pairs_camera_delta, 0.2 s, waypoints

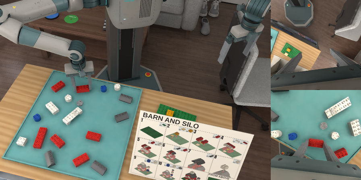R -269 -12 1301, -6 61 79, -98 13 -17, 63. L 437 -151 1135, -5 61 79, 91 -29 29, 128. Base. Camera 1064, 6 -61 -79

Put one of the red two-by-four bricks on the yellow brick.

R: position x=+15 y=-14 z=-26 rotation rx=+0.1 ry=-0.7 rz=-1.0 grip=-10 | L: position x=+0 y=+0 z=+0 | base forward=+0 left=+0 turn_left=+0.0
